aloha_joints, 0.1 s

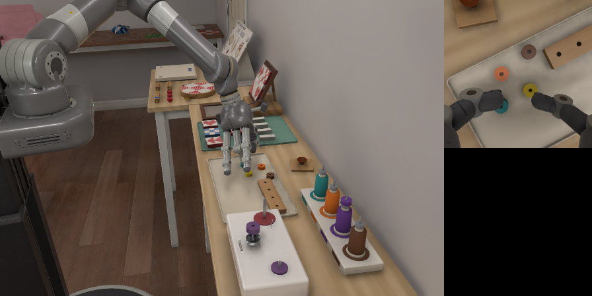R joints -57 67 -61 115 71 42 65, 602 4 913, 25 -22 -94, -60 -80 3, 34, tips 0 -30 158, 30 123 158, 0 27 160, -30 124 157. Torso joints 871. Base. Camera 240 -997 1485, 23 86 -46, 96 -28 -4
[-0.997, 1.171, -1.071, 2.008, 1.237, 0.735, 1.132, 0.22, 0.000, -0.030, 0.158, 0.030, 0.123, 0.158, 0.000, 0.027, 0.160, -0.030, 0.124, 0.157, 0.871, 0.000, 0.000, 0.000]

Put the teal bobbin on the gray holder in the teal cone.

[-1.059, 1.199, -1.048, 2.004, 1.249, 0.722, 1.207, 0.23, 0.000, -0.031, 0.158, 0.030, 0.125, 0.157, 0.000, 0.027, 0.160, -0.030, 0.124, 0.157, 0.871, 0.000, 0.000, 0.000]
